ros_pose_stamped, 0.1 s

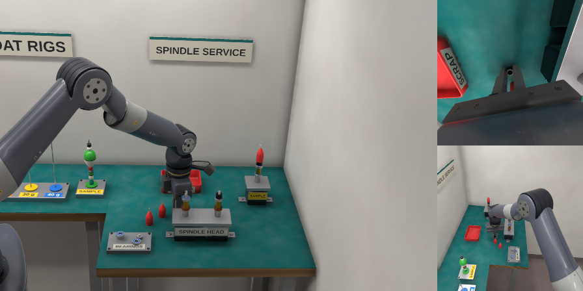R 591 175 15, -1 0 -100, -5 -100 0, 15. Base. Camera 186 -1042 921, 34 81 -48, 93 -36 6
pose: {position: {x: 0.5907, y: 0.1750, z: 0.0148}, orientation: {x: 1.000, y: -0.025, z: -0.004, w: 0.001}}
gripper: {position: 0.0152}
base: {forward: 0.0000, left: 0.0000, turn_left: 0.000}

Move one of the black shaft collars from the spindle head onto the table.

pose: {position: {x: 0.5909, y: 0.1757, z: 0.0154}, orientation: {x: 1.000, y: -0.025, z: -0.004, w: 0.001}}
gripper: {position: 0.0262}
base: {forward: -0.0001, left: 0.0000, turn_left: 0.000}
